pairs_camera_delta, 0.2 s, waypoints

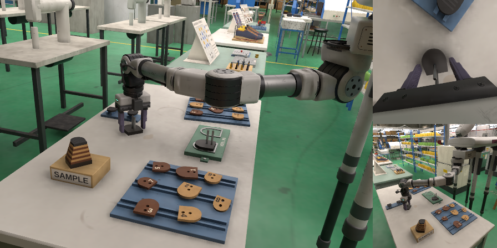R -188 10 1160, -7 91 40, 84 -16 52, 70. Base. Camera 494, 8 -92 -39

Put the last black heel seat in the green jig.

position x=+0 y=+1 z=+0 grip=-22 | base forward=+0 left=+0 turn_left=+0.0
